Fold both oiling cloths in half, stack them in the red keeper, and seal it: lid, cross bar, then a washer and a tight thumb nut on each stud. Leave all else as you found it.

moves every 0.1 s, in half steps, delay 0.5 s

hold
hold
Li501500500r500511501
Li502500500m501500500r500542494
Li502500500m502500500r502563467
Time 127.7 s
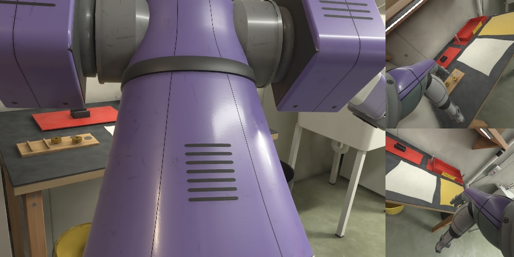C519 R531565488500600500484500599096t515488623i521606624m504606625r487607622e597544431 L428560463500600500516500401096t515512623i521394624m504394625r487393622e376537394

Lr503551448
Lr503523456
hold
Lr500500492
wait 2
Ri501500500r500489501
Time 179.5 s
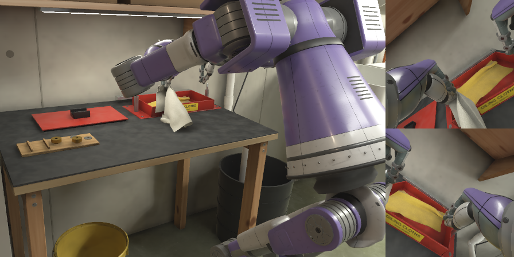C519 R513575611480594528445465576000t515540624i523548625m507549625r490541561e613539579 L476576588482594530547535419000t515466625i522454624m508453625r490457556e461550487

R479534530 L479534530
R481536530 L479534530
R485534526 L483532526500500500500
R486532520500500500500 L488532519
R490530517498500498500 L490530515498500498500
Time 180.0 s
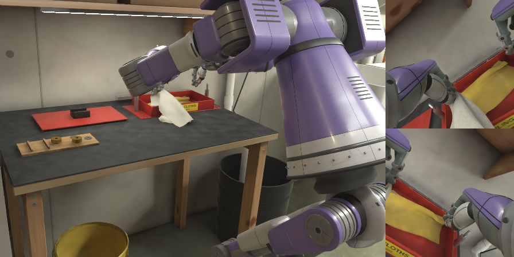C519 R506583623478593530445463575000t514539624i523547625m507549625r490541561e605542579 L469583600481593532547537420000t515466625i522454624m508453625r490457556e465551493

R491528515 L490528515
R489528513498500498500 L490528515498500498500
R491530513 L491530513
R493522511 L493522511
hold
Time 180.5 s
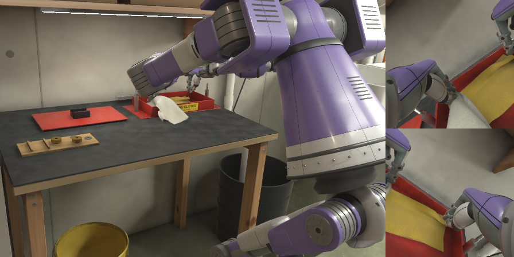C519 R501592630478593530445463575000t514539624i523547625m507549625r490541561e597545577 L464592607481593532546537420000t515466625i522454624m508453625r490457556e470552498

R498502500 L500502500500500500500
hold
R500500500498500500500
hold
hold
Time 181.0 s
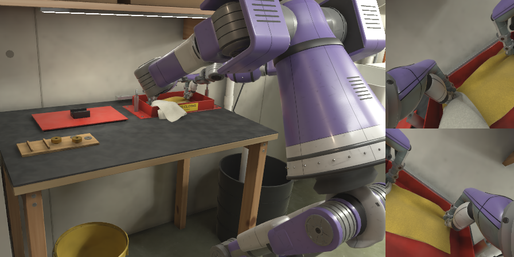C519 R499600634480594528445465576000t514539624i523547625m507549625r490541561e591547576 L462600611483594530547535419000t515466625i522454624m508453625r490457556e474553502

hold
R500478500t500502499i501505501m500502500
R500454500t500491501i502514503m501513502r500500502e509474513
R504444496t500479501i502525502m500525501r500499505e516468516
R512450485500500498500t500475500i502528500m500525500r500499505
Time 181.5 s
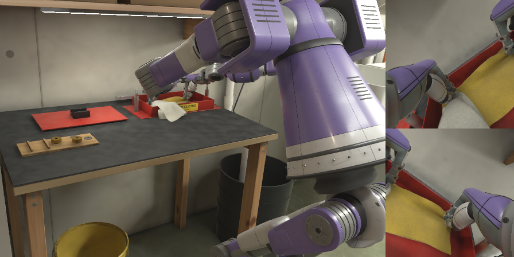C519 R499600634480594527445466576000t514539624i523547625m507549625r490541561e591547575 L462600611483594530547535419000t515466625i522454624m508453625r490457556e474553502

R530456461493496495500t501483500i500519499m499518499
R548462439489492491500i499511498
R557468426487490489500
R558476422487488489500i499502499e567472505
R558486422485486488500e562472502
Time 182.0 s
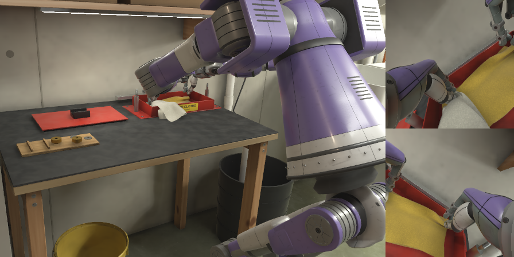C519 R499592634479594528445466576014t514531625i525559628m507562626r490541563e593543578 L462600611483594530547535419000t515466625i522454624m508453625r490457556e474553502

R560498421482484484500e556476498
R558506422482482484500e552480497
R555510426484484484500
R535508452489490489500
R510504485
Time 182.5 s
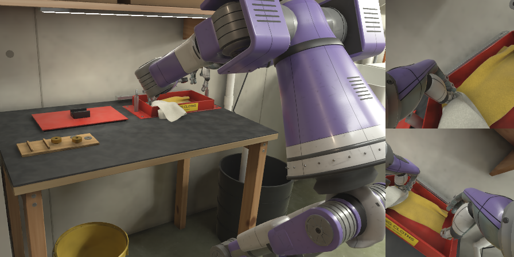C519 R512582617485597519437476574050t515514625i524579625m506580625r490540566e610537580 L462600611483594530547535419000t515466625i522454624m508453625r490457556e474553502

hold
hold
hold
R506500497500498502500 L507478487
R510500495502496502500 L513456474e469492475
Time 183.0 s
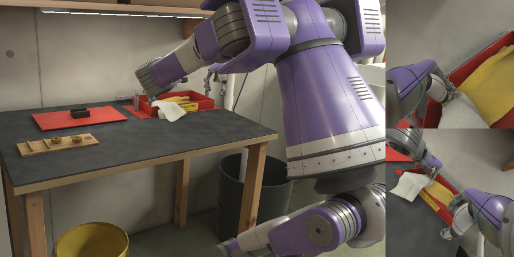C519 R526583597495600505426493567050t515514625i524579625m506580625r490540566e622533579 L462600611483594530547535419000t515466625i522454624m508453625r490457556e474553502

R511500493502496504500 L517448470502500502500e467488473
R511500493502496504500 L519448470
R512500495502496504500 L519448470502500500500
R512500495502496504500 L517452470502500500500
R512500495504496504500 L521452466502500502500
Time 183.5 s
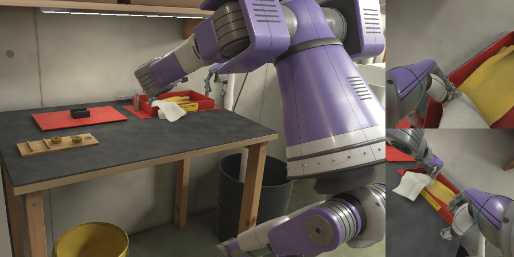C519 R527583597495600504426494567050t515514625i524579625m506580625r490540566e623533579 L462598610483594530547535419000t515466625i522454624m508453625r490457556e473553501

R512500495504496504500 L524454459502502502500
R512500495502496504500 L525458451506504503500
R512500495502496504500 L526458445509506505500e473496457
R511502493503496506500 L528462443511506505500e475496456
R512502495502496504500 L530464443511506505500e479498456
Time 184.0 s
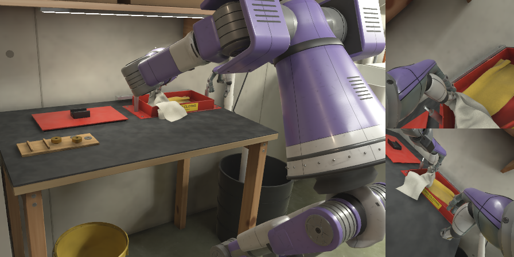C519 R530583596492599506423490563050t515514625i524579625m506580625r490540566e628532577 L467584602482593532547537420000t514466625i522454624m508453625r490457556e465551494

R512500495502496504500 L528462443509508505500
R512500495502496504500 L526458445509508505500
R509500493502496504500 L523458453511508505500
R512500495502496504500 L518458460511508505500
R512500495502496504500 L514456464509508505500
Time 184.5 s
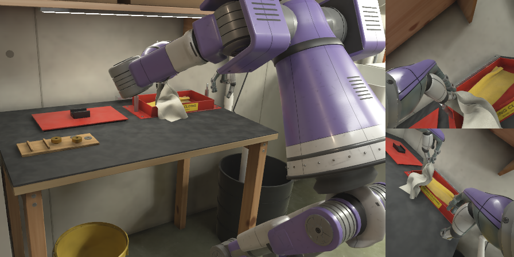C519 R533583594487599509421484560050t515514625i524579625m506580625r490540566e634532575 L474572588479589540542545421000t514466625i522454624m508453625r490457556e459550483

R512500495504496504500 L513454469509508505500e484480478
R512500495504496504500 L513452470510508503500e484478478
R512502495502496504500 L511450471510508503500
R512500495502496504500 L511452473508508503500
R512500495502496504500 L509456475508508503500
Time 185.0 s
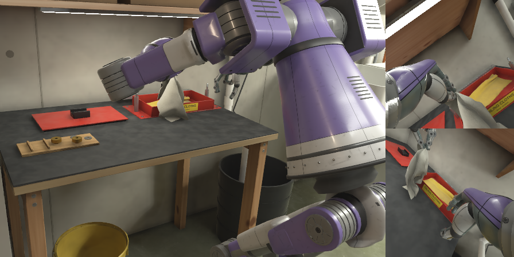C519 R536583593484598511420480556050t515514625i524579625m506580625r490540566e638531573 L481560575478584550534554423000t515466625i522454624m508453625r490457556e454549472

L506472483
R502500498500498502500 L501490494
hold
hold
hold
